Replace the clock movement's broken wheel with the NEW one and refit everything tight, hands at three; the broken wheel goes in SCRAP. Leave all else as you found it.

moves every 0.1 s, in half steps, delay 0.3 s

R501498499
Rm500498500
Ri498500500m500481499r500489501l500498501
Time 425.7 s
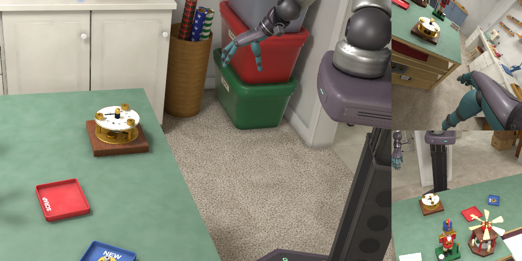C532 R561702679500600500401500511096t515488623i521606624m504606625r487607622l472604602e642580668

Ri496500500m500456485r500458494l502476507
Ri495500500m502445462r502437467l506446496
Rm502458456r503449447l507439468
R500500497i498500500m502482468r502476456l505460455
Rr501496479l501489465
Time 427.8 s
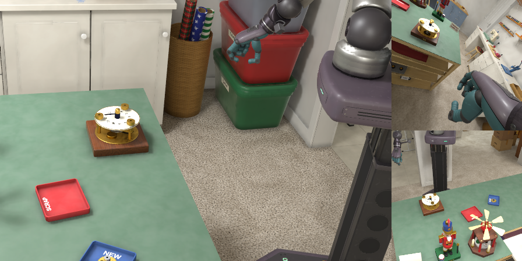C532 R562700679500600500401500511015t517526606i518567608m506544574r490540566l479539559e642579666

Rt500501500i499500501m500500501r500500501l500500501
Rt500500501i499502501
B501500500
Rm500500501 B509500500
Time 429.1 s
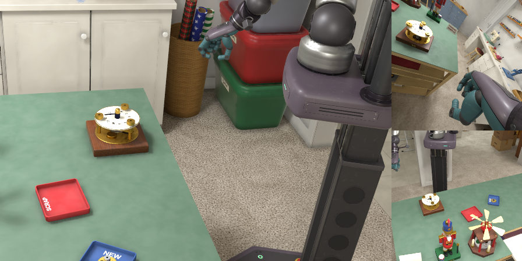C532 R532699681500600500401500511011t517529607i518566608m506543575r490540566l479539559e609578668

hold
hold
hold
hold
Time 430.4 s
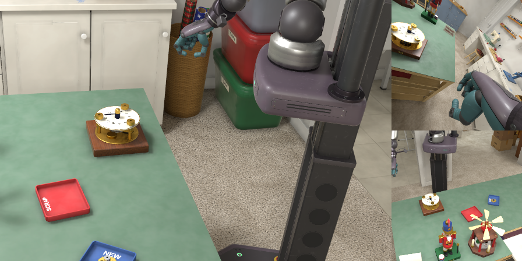C532 R518699682500600500401500511011t517529607i518566608m506543575r490540566l479539559e599578669

R452504469
R439504459500496497500
R429506450500496497500
R420504439500496497500
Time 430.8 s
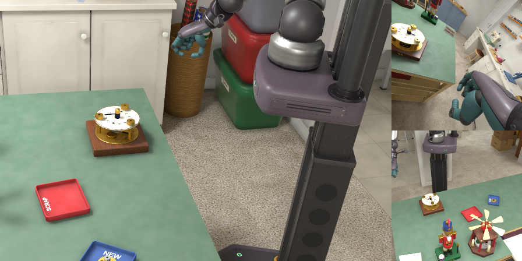C532 R516700680500600499401500511011t517529607i518566608m506543575r490540566l479539559e596579669

R413506429499496499500
R410506418500496500500
R408506408500494500500
R410504400e384492468
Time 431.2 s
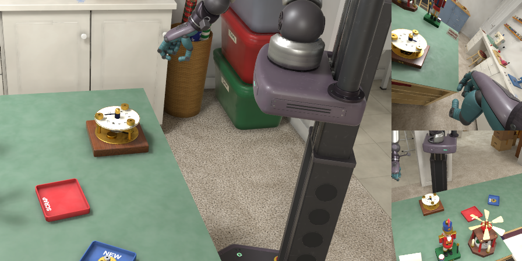C532 R502701671502600499400502508011t517529607i518566608m506543575r490540566l479539559e579577670

R413502394501494501500
R419500391501494501500
R427500388503494503500
R434498389502494504500e405494444
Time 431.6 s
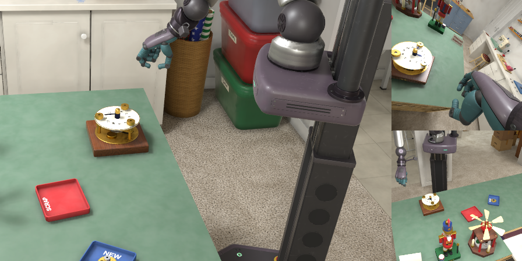C532 R486702656503600499400503506011t517529607i518566608m506543575r490540566l479539559e559577666

R443498391502494504500e415496442
R453498398500494506500e426496442
R462498409e436498445
R471496420500496506500e447498451
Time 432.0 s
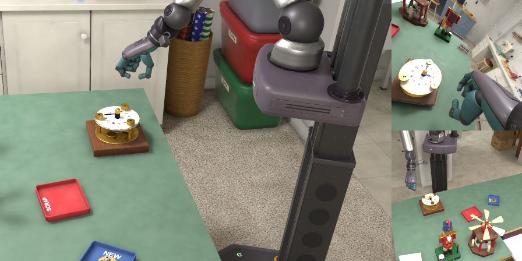C532 R475702639501600500400501502011t517529607i518566608m506543575r490540566l479539559e546576659

R478496436e459498459
R484498450e471500470
R492498468500498503500e481500479
R497498483e491500489
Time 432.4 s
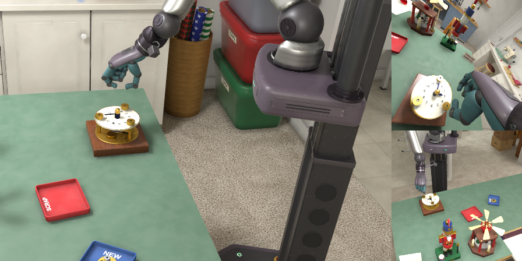C532 R466702621498600500400498499011t517529607i518566608m506543575r490540566l479539559e533575647

Re497500494
hold
hold
hold
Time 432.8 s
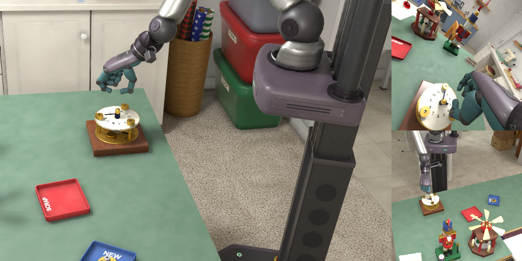C532 R464702616497600500400497498011t517529607i518566608m506543575r490540566l479539559e530575645

hold
hold
R504498501
hold
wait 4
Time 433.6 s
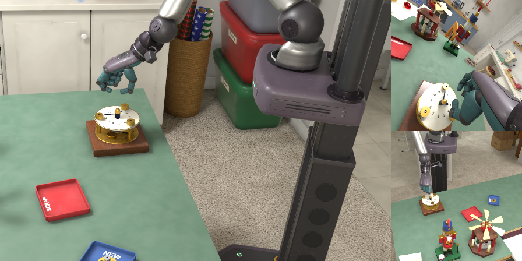C532 R465702616497600500400497498011t517529607i518566608m506543575r490540566l479539559e531575645

hold
R504522498
R507544498
R508566497499502499500
R508570497e470570535
R508560497e475562529
R507544498t500505500i500495500e482548522
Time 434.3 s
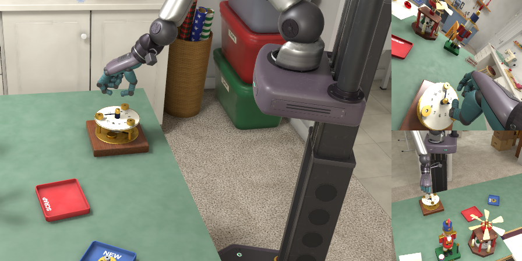C532 R465705616497600500400497498011t517529607i518566608m506543575r490540566l479539559e529578646

R503524500e489526512
Re495514506
Ri501495500
Rt501496500i501495500
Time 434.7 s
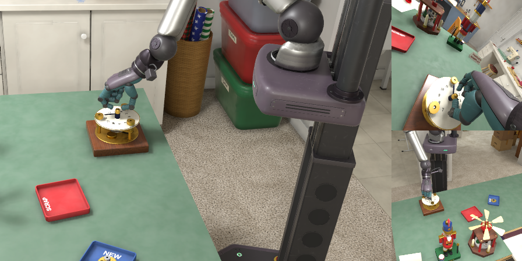C532 R466716615498600499400498499010t517529607i518565608m506543575r490540566l479539559e525588651

Ri501495500
Rt501504497i501495497m500500499
R503500500t502518491i503485490m500500497r500500498l500500498
Rt503528483i505477481r500500497l501500497
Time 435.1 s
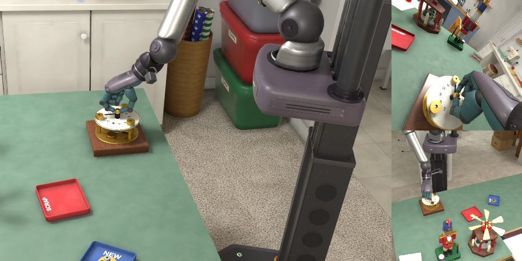C532 R466717615498600499400498499004t517532607i518559608m506543575r490540566l479539559e524590652

R503494500t504529480i506475478m500500497r500500497
R503490500t504530479i507473477m500500497r500500497l501501497
R503486500i507472476m500500497r500500497
R500482500t504529478i507472475m500500497r500500497l500500498
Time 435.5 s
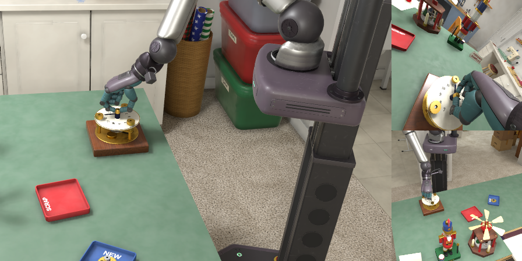C532 R466717615498600499400498499002t518534606i519558608m506543572r490540564l479539557e524590652

R500478500t505528476i508471473m500500497r500500497l500500498
R501478501t505530475i508469472m500500497l500500498
R500484500m500500497r500501497l500501498
R503488500
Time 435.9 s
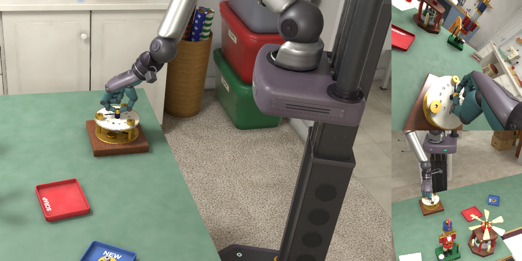C532 R466716615498600499400498499000t517536607i518559609m506544568r490540561l479540555e525587651

R503490500m500501498l500501498
R503494500
Rm500501498r500501499l500501499
hold
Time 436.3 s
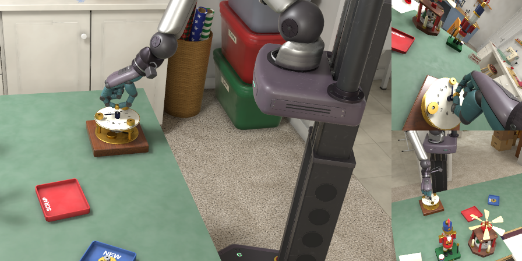C532 R466713615498600500400498499000t517537607i518559609m506544565r490540558l478541552e526586650

hold
Rt505528477i508469474r499501499
Rt504525481i507472478
Rt503521485i505475483m500501499l500501499
Rt503517488i505479486r500501499
Rt502513492i504482490
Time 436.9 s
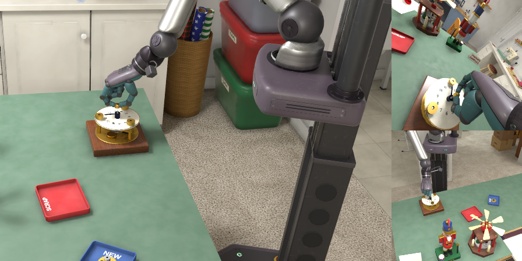C532 R466712615498600499400498499001t517536607i518559609m506545563r490542556l478542551e526585650

Rt502512493i503484491
Rt501512493i503486492r500501500l500499500
R500498497t501511494i502488493m500499501
R490498485500508500500
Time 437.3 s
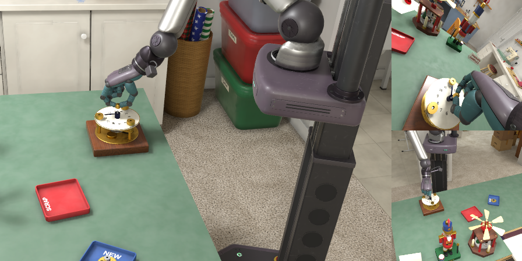C532 R466712615498600499400498499002t517535607i518557609m506546562r490543555l478543550e526585650

R478500468500518500500t501511494l501500501
R459510445500534500500t501510494i502489493
R442522427500544500500e421526403
R432534414499552501500t501510495i502489494e413544397
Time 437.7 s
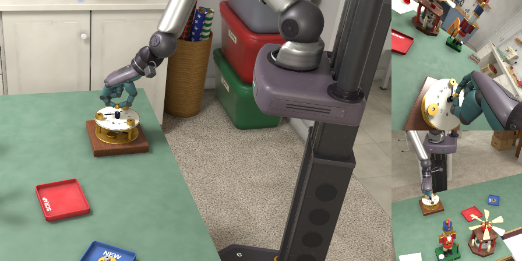C532 R465712614498600499400498501002t517534607i518557609m506545563r490543555l477542550e525585649

R432544412500554503500e416560397
R435552414500554503500i502490494e422574396
R438560417501552501500e430586402
R444570425500548500500
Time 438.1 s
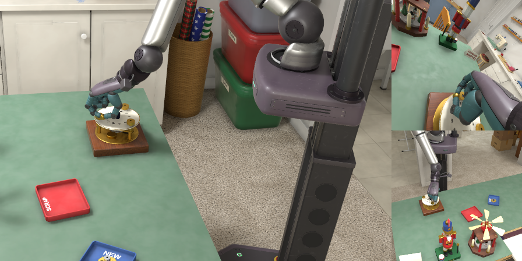C532 R455717602497600499404498527002t517534607i518557609m506545563r490544556l478542551e513588635

R453578434500540500500
R467580453499530501500
R481574471499518501500
R491554489
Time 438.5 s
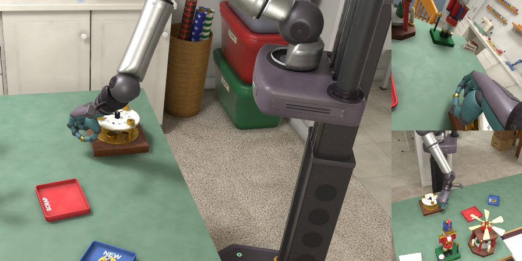C532 R443729587497600500418497557002t517534607i518557609m506545563r490544556l478542551e499606615

R497532497
R500512500
hold
hold
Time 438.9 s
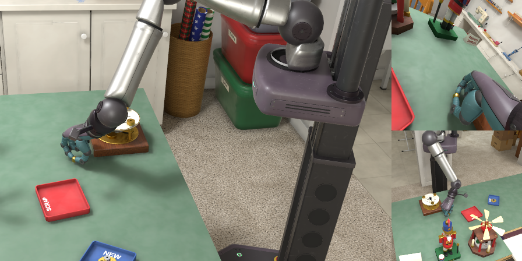C532 R440740583497600500422497563002t517534607i518557609m506545563r490544556l478542551e496617609

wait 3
R502498504
hold
hold
Rt501505498i501495498
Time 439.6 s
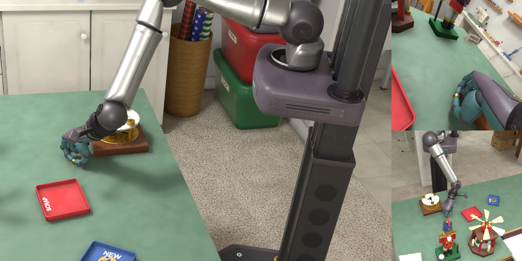C532 R440741583497600500422497563002t517534607i518557609m506545563r490544556l478542551e496618609

Rt500499500i500499500
Rt500498500i500502500
Rt500495501i500504499
Rt500493500i499510499m500499503r500499502l500499501
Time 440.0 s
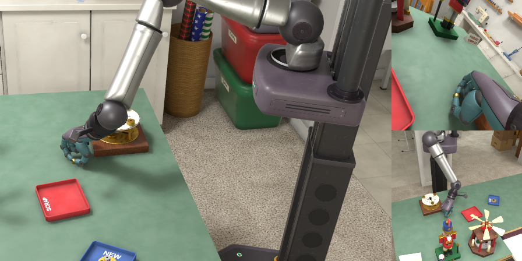C532 R440740583496600500422497563002t517533607i518557609m506545563r490544556l478542551e496618609

Ri499508499m500499507r500496504l501497503
Rt500499499i499505499m500498507r500498504l500499504
Ri500500499m500500506r500499507l500499503
R503486503t500502499m500500505r500500505l500501504
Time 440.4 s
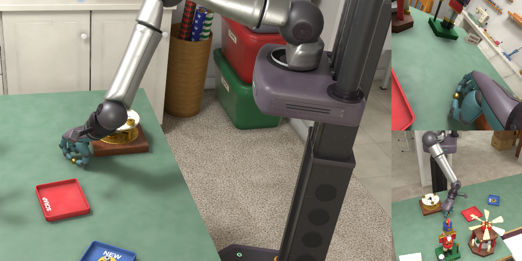C532 R440741583497600500422497563013t517526607i517566608m506544566r490542558l478541552e496618609

R503466503i500499500r500499504l501499504
R510436512500506500500r500500502l501499504
R522412526500514500500m500500501r500500502
R540400545501526499500
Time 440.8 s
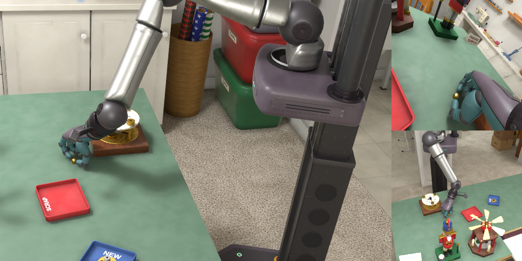C532 R440740583497600500422497563012t517528606i517566608m506543572r490541564l478540556e496617609

R554406565501534499500
R568420580501542499500e534428546
R576436591501548499500
R581450595500552497500
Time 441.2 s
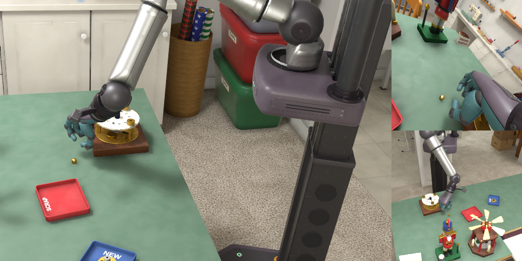C532 R444725588497600501429497570011t517528606i517566608m506543574r490540566l479539559e499606612

R582464599500554497500
R575478590500550497500
R563492573503540497500
R544500550503528497500
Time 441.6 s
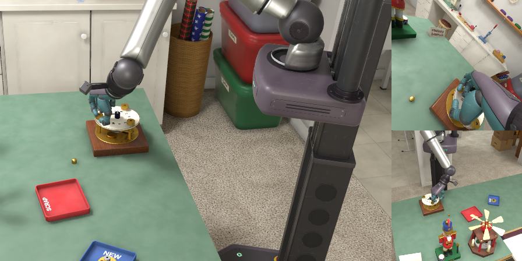C532 R458714605498600502454497589011t517528606i517566608m506543574r490540566l479539559e506592622

R524502528
hold
hold
hold
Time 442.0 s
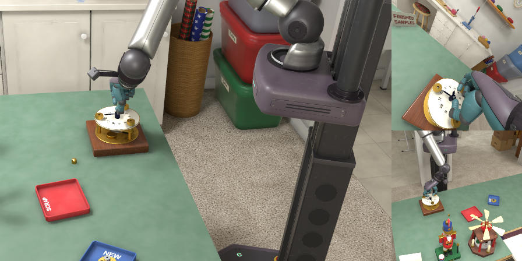C532 R466713615499600503471497596011t517528606i517566608m506543574r490540566l479539559e509590626

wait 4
R503514500499500501500
R503528500
R503536500
R501530499t500505500i500495500
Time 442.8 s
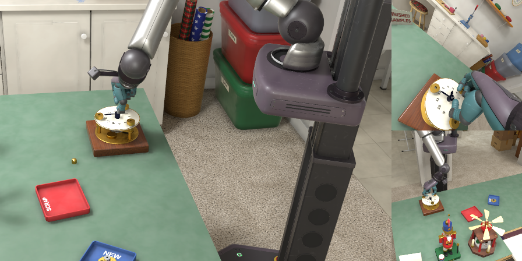C532 R467714615500600503473497596011t517528606i517566608m506543574r490540566l479539559e509590627

R501518499
R501508501i500495500
R501504501i501495500
Rt500497500i500499500
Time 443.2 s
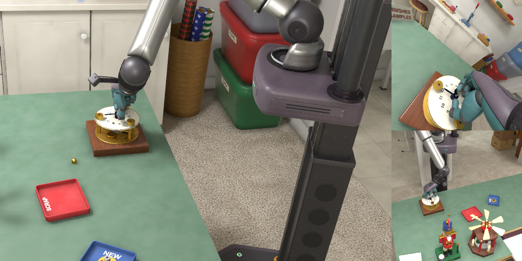C532 R467719615499600503473497596008t517530606i518564608m506543574r490540566l479539559e507594626

Rt501499499i501498498m500500499r500500499l500500499
Rt501502499i501497498m500500497r500500497l500500497
Rl501500497
R503496500t500503499i500496499m500500497r500500497
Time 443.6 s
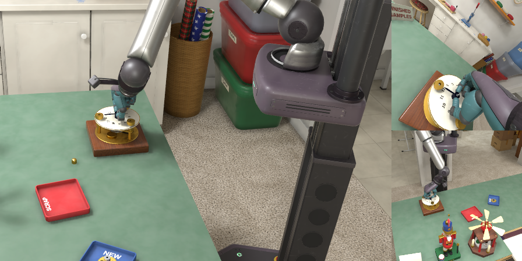C532 R467720615499600503473497596006t517531606i518560608m506543574r490540566l479539559e506595626

R501492501t500503499m500500497r500500497l501501498
R501484501i500496499m500500497l500500498
R501474501m500500497r500500497l500500498
R503468500m500500497r500500497l500500498
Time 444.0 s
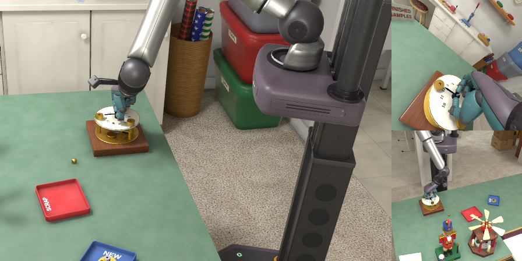C532 R467719615499600503473497596004t518532606i518559608m506543570r490540562l479539556e506594626

R503474500
R503484500
Ri501495498m500501498r500501499l500501499
R501498501
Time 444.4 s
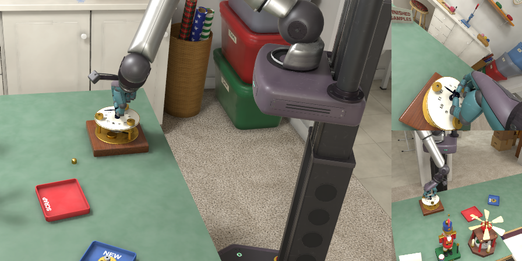C532 R467716615499600503473497596003t518533606i518559608m506543566r490540559l479539554e508592626

hold
Rr499501499l500501499
hold
hold
hold
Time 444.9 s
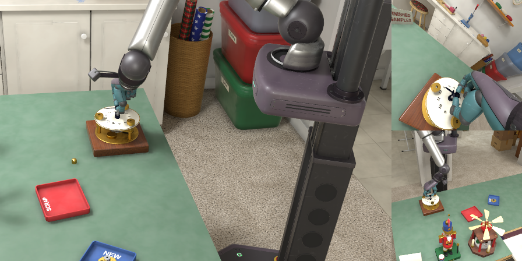C532 R467715615499600503473497596004t518533606i518559608m506544564r490541558l478541552e508591626

R497496483500498500500
R490496461e490510485
R482502428e478524468
R476512406500496500500
R472526392
R470534389500496500500
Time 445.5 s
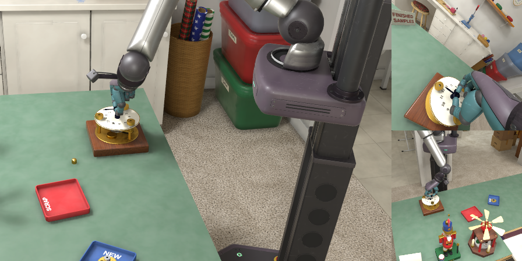C532 R465714610499600503472497596004t518533606i518559608m506544564r490542557l478541552e507592624

R472546392500496500500
R473556398
R476572409499496501500
R481584424
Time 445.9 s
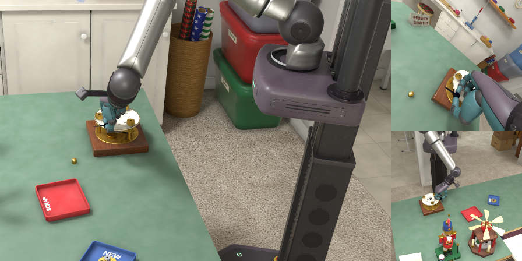C532 R461719593499600503470497595004t518533606i518559608m506544564r490542557l478541552e502598615

R488586448
R493578472
R498554490
R501534499
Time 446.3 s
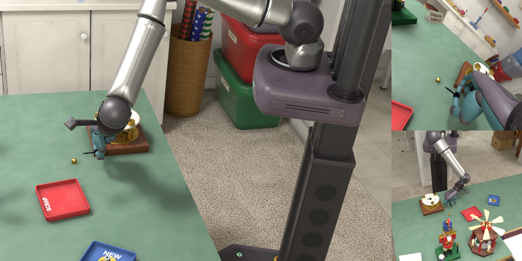C532 R456731578499600502468498595004t518533606i518559608m506544564r490542557l478541552e496612603

hold
hold
R501498501500498500500
hold
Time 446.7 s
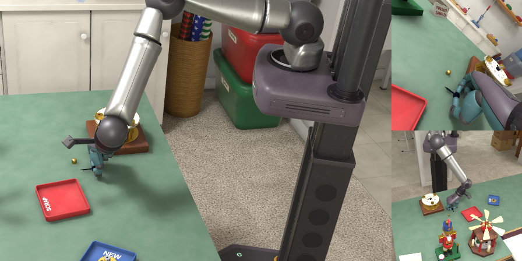C532 R456741575499600502468497595004t518533606i518559608m506544564r490542557l478541552e495622598

hold
Ri501496498r500501500
Rt500501500i500499500r500501500
Rt500499500i500501500r500499500
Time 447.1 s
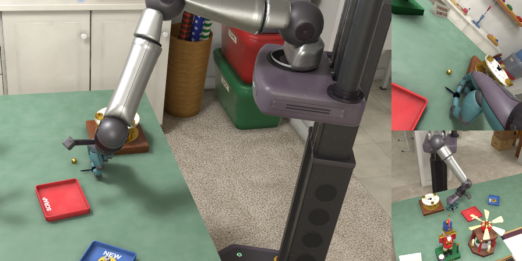C532 R456741575499600502467497594004t518533606i518559608m506544564r490542557l478541552e495622597

Rt500496500i499503500r500499500
Rt500494499i500505499
Rt499494500i499506499m500499504r500500502l500499501
Rt500498500m500500506r500499506l501498505
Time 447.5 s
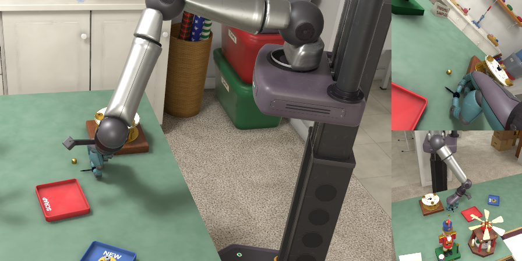C532 R456741575499600502467497594005t518532607i518561609m506544564r490542557l478541552e495622597

Rt500501500i500502500m500500506
R501496501m500500506r500500503l500499503
R502478504t500501500r500500502l500500502
R505454510500496500500m500500503r500500502l500500502
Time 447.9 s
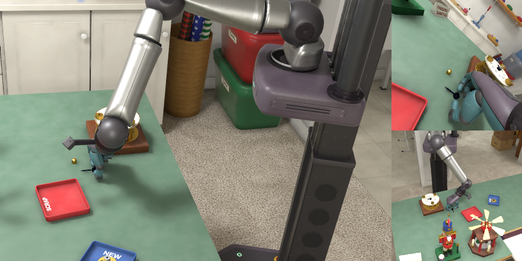C532 R456741575499600502467497594013t518527606i517567608m506544570r490540562l479539556e495622598

R509426528500482500500
R516410550500464500500r500500502l500500502
R521408577500446500500
R526418595500434500500l501500501
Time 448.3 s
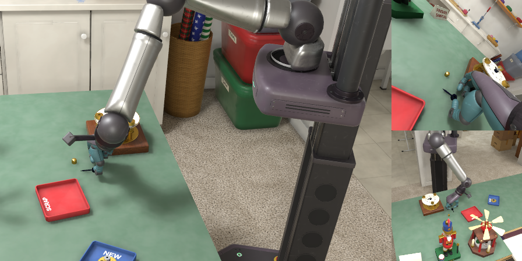C532 R456735576499600502465497593012t518528606i518567608m506544574r490540565l478539558e495616600

R530432608500424500500e557392603
R532442615500420500500e567404610
R535454618500418500500e576418615
R535462615499420499500e581434615
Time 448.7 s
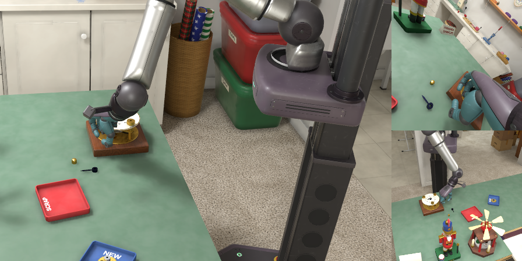C532 R459722589498600502438497579012t518528606i518567608m506544574r490540566l479539559e500601610

R531476595499432499500
R525486573500446500500
R515494542500468500500
hold
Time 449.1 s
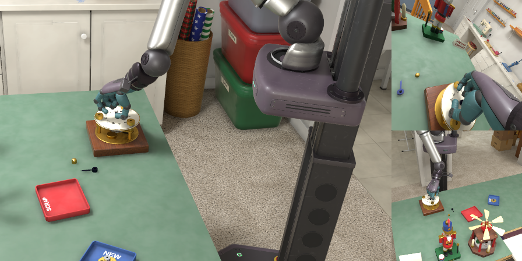C532 R464714608498600501409498541012t518528606i518567608m506544574r490540566l479539559e512586629

hold
hold
hold
hold
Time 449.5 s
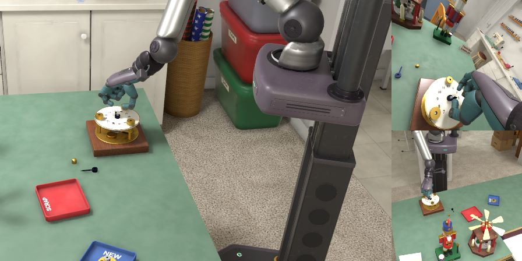C532 R466713615498600501403498523012t518528606i518567608m506544574r490540566l479539559e520582640

hold
R501500499
hold
hold
R500498500
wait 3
R503510500
R503522500
R503536500
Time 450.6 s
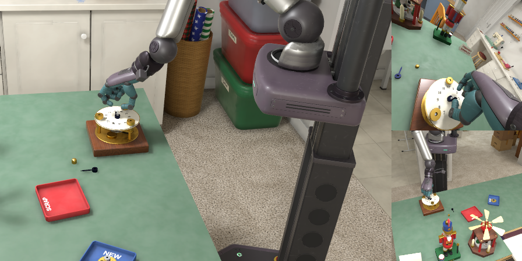C532 R466713615498600500403498524012t518528606i518567608m506544574r490540566l479539559e520583640

R503540500
R503534500
R503522500t500505500i500495500
R501512501
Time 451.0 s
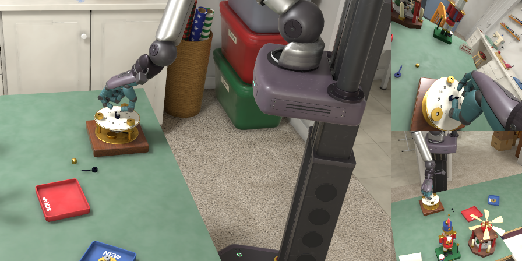C532 R466716615498600500403498524012t518528606i518567608m506544574r490540566l479539559e518585641

Ri500495500
R501502501i501495500
Rt500497500i501495500
Rt500496500i501495500
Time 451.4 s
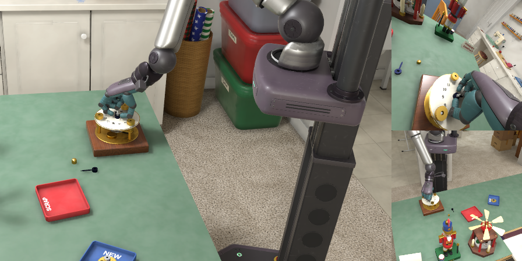C532 R466721615498600500403498524006t518532606i518563608m506544574r490540566l479539559e516590642

R503500500t500500499i500499499
Rt500504499i500498498m500500497r500500497l500500498
hold
R503490500t500504499i500496498m500500497r500500497l501500497
